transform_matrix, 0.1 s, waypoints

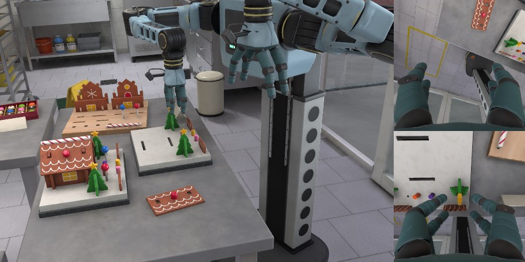R 318 -107 108, 1 -1 -100, -34 -94 1, 42, tips 18 -29 131, 19 29 131, -19 29 131, -19 -29 131. L 358 328 300, 0 0 -100, 0 -100 0, 112, tips 19 66 131, 19 -66 131, -19 -66 131, -19 66 131. Base. Camera 916 945 563, -49 -77 -41, -83 56 -4
right matrix: 0.941 -0.338 0.009 0.318 -0.338 -0.941 -0.013 -0.107 0.013 0.009 -1.000 0.108; gripper: 0.042; thumb: 0.018 -0.029 0.131; index: 0.019 0.029 0.131; middle: -0.019 0.029 0.131; ring: -0.019 -0.029 0.131
left matrix: 1.000 0.000 0.000 0.358 0.000 -1.000 0.000 0.328 0.000 0.000 -1.000 0.300; gripper: 0.112; thumb: 0.019 0.066 0.131; index: 0.019 -0.066 0.131; middle: -0.019 -0.066 0.131; ring: -0.019 0.066 0.131
base: 0.000 0.000 0.000

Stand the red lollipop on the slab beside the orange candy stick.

right matrix: 0.941 -0.338 0.009 0.318 -0.338 -0.941 -0.013 -0.107 0.013 0.009 -1.000 0.123; gripper: 0.043; thumb: 0.018 -0.029 0.132; index: 0.019 0.030 0.131; middle: -0.019 0.028 0.131
left matrix: 1.000 0.000 0.001 0.358 0.000 -1.000 0.001 0.328 0.001 -0.001 -1.000 0.301
